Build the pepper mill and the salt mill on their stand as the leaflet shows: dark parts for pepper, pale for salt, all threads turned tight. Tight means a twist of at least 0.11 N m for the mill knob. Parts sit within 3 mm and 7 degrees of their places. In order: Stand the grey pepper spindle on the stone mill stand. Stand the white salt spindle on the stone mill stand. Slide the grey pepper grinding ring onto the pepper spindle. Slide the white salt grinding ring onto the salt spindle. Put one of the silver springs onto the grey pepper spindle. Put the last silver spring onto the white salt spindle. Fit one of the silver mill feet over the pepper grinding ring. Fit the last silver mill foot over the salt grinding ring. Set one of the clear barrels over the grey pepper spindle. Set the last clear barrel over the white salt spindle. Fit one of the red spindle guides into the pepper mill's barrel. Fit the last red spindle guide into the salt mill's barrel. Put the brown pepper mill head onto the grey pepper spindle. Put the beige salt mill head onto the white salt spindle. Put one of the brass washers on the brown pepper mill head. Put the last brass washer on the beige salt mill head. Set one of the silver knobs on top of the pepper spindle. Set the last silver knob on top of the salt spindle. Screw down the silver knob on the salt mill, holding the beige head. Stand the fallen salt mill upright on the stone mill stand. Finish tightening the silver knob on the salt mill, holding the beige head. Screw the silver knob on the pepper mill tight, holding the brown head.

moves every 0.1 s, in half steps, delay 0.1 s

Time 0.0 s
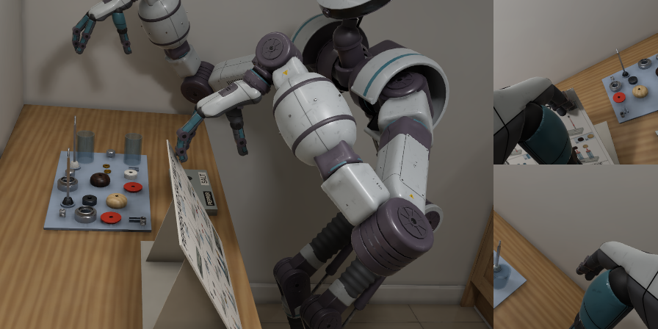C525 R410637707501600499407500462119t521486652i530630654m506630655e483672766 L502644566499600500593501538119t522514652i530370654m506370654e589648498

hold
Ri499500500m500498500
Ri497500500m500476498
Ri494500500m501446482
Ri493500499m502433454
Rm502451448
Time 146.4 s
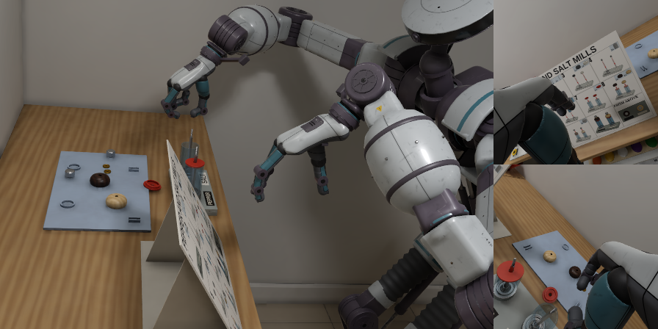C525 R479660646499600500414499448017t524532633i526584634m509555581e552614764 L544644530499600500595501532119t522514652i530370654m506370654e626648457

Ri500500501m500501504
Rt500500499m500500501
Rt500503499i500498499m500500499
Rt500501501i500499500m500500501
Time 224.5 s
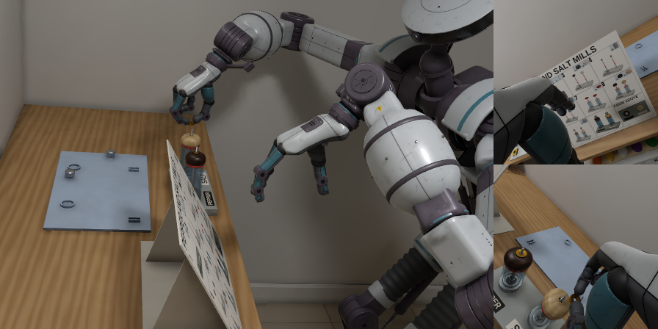C525 R482664647499600500414499449004t524540633i527573635m509555581e555617766 L544644530499600500595501532119t522514652i530370654m506370654e627648457

hold
R502500496
R502502492
R504502488
R504502488
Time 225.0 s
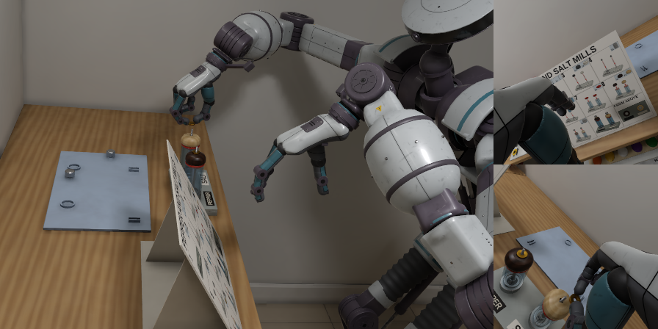C525 R483664647500600500414500449004t524540633i527573635m509555581e554617765 L544644530499600500595501532119t522514652i530370654m506370654e626648457

R504500488
R504500488
R503502490
R500504496
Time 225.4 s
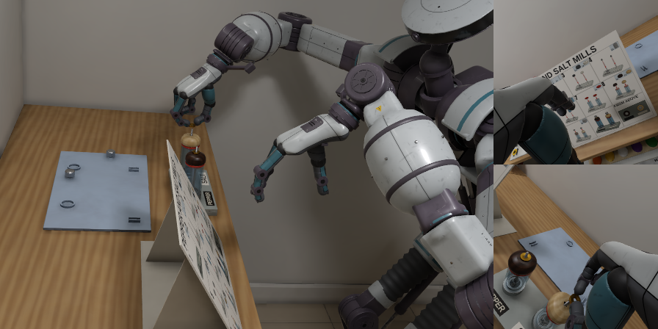C525 R484664644500600500414500449004t524540633i527573635m509555581e553618764 L544644530499600500595501532119t522514652i530370654m506370654e626648457

R500506500
R499508502
R500510500
R500508500
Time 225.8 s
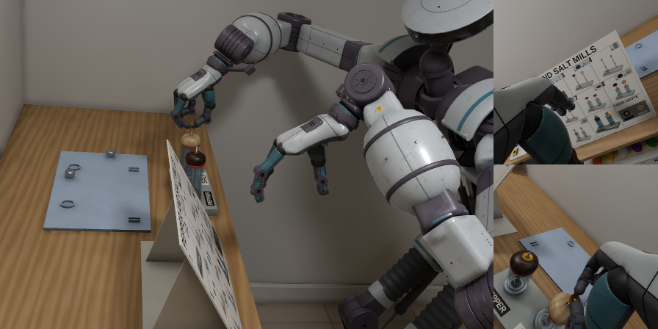C525 R484665644500600500414500449004t524540633i527573635m509555581e552618764 L544644530499600500595501532119t522514652i530370654m506370654e626648457

R500508500
R500510500
R500514500
R500514500
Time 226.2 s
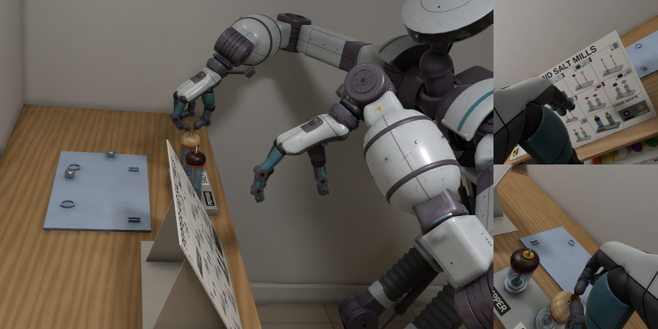C525 R484667644500600500414500449004t524540633i527573635m509555581e553618764 L544644530499600500595501532119t522514652i530370654m506370654e626648457

R500514500
R500512500
R500512500
R500510500
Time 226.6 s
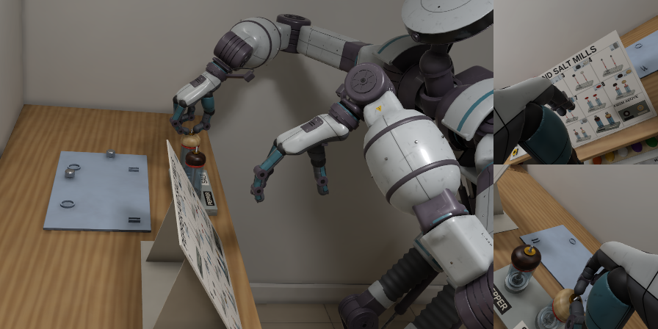C525 R484670644500600500414500449004t524540633i527573635m509555581e553619764 L544644530499600500595501532119t522514652i530370654m506370654e626648457

hold
R500500500
hold
hold
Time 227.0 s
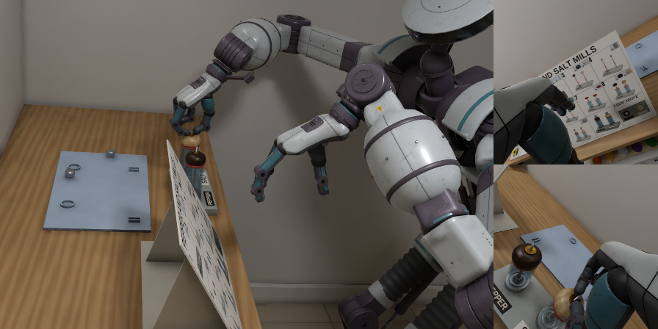C525 R484671644500600500414500449004t524540633i527573635m509555581e553619764 L544644530499600500595501532119t522514652i530370654m506370654e627648457

hold
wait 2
Rt500502499i500498499
Rt500501500i500499500
Rt500499500i500501500
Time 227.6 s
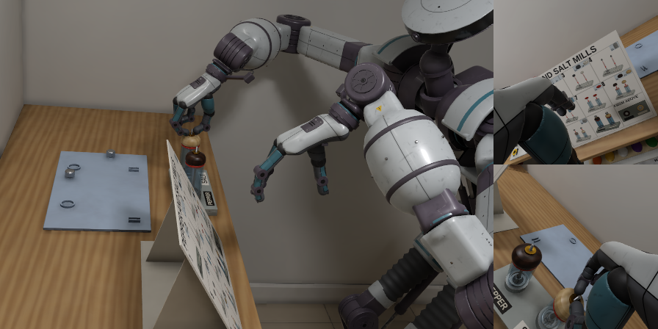C525 R484671644500600500414500449004t524540633i527573635m509555581e553619764 L544644530499600500595501532119t522514652i530370654m506370654e626648457

hold
Rt500498500i500502500
Rt500497500i499504500m500500502
Ri499505500m500499504
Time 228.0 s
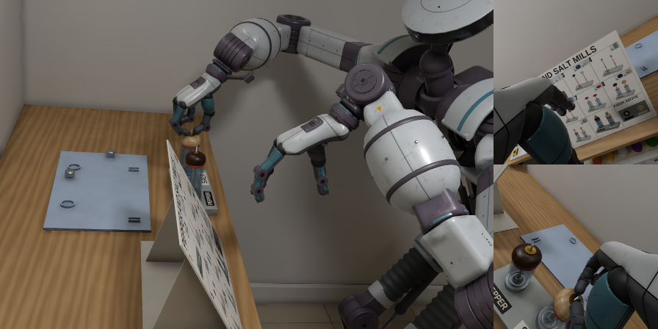C525 R484671644500600500414500449006t524539634i527574635m509555581e553619764 L544644530499600500595501532119t522514652i530370654m506370654e626648457

Rt500499500m500499505
Rm500499506
Rm500500506
R500492500m500500506
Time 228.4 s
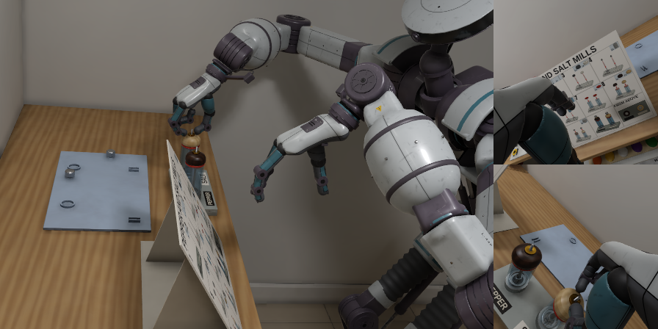C525 R484671644500600500414500449009t524537633i526579635m509554586e553619764 L544644530499600500595501532119t522514652i530370654m506370654e626648457

R500474500
R495452497
R484432492
R474428489
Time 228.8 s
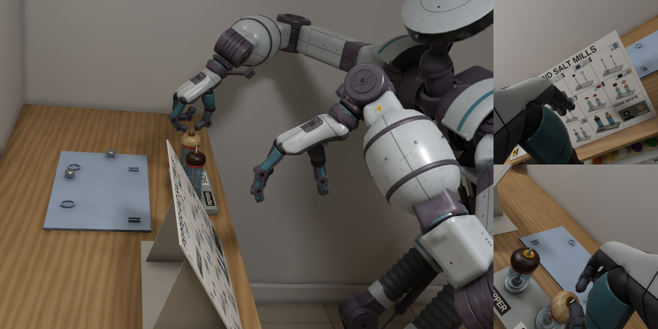C525 R483666644500600500414500449009t524537633i526579635m509554592e552619764 L544644530499600500595501532119t522514652i530370654m506370654e626648457

R467448486m500500501
R469472486
R481490493
hold
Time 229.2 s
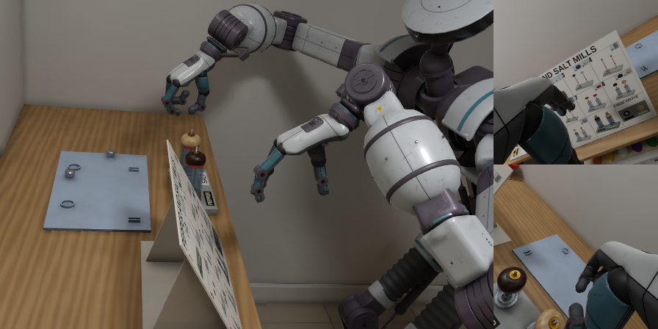C525 R478655641500600500414500449009t524537633i526579635m509554593e547617760 L544644530499600500595501532119t522514652i530370654m506370654e626648457

hold
hold
hold
Rt500498503i499503505
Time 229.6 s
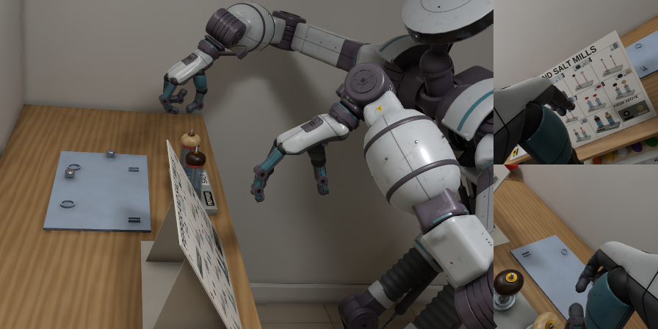C525 R477655641500600500414500449009t524537633i526579635m509554593e547616759 L544644530499600500595501532119t522514652i530370654m506370654e626648457

Rt500487513i496517515
Rt500471519i495535518
R500500500t501461516i497541511
Rt499466507i500531502
